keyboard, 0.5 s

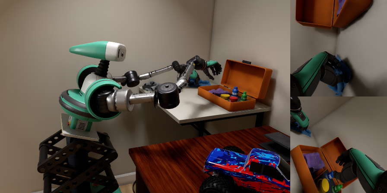R 417 325 1428, 58 79 21, 47 -53 71, 26, tips 15 26 124, 21 67 125, 4 67 126, -12 68 121, -28 69 109. L 369 464 1793, 22 76 61, -97 12 21, 26, tips 15 -27 124, 21 -67 125, 4 -67 125, -13 -68 122, -27 -70 109. Base. Camera 498, 0 31 95, 100 -1 0

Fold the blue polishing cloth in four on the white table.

R> x1 L> a3 f11 w5
